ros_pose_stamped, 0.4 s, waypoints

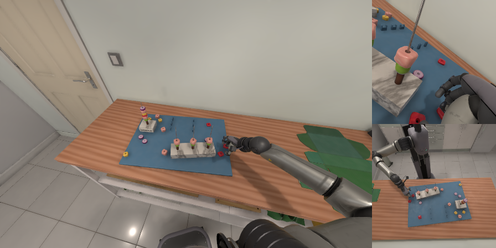R 438 -295 81, 6 38 -93, 98 -18 -1, 28, tips 13 12 91, 13 67 92, 6 37 62, -8 34 56. Base. Camera 128 -21 636, 68 -16 -71, -23 -97 0
pose: {position: {x: 0.4378, y: -0.2949, z: 0.0809}, orientation: {x: -0.755, y: -0.626, z: -0.145, w: 0.128}}
gripper: {position: 0.0276}
thumb: {thumb_x: 0.0130, thumb_y: 0.0118, thumb_z: 0.0914}
index: {index_x: 0.0129, index_y: 0.0670, index_z: 0.0923}
middle: {middle_x: 0.0055, middle_y: 0.0369, middle_z: 0.0618}
ring: {ring_x: -0.0083, ring_y: 0.0339, ring_z: 0.0557}
base: {forward: 0.0000, left: 0.0000, turn_left: 0.000}

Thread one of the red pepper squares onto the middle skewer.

pose: {position: {x: 0.4427, y: -0.3027, z: 0.0278}, orientation: {x: -0.711, y: -0.677, z: -0.137, w: 0.132}}
gripper: {position: 0.0237}
thumb: {thumb_x: 0.0129, thumb_y: 0.0135, thumb_z: 0.0908}
index: {index_x: 0.0130, index_y: 0.0649, index_z: 0.0917}
middle: {middle_x: 0.0055, middle_y: 0.0370, middle_z: 0.0620}
ring: {ring_x: -0.0083, ring_y: 0.0340, ring_z: 0.0549}
base: {forward: -0.0001, left: 0.0000, turn_left: 0.000}
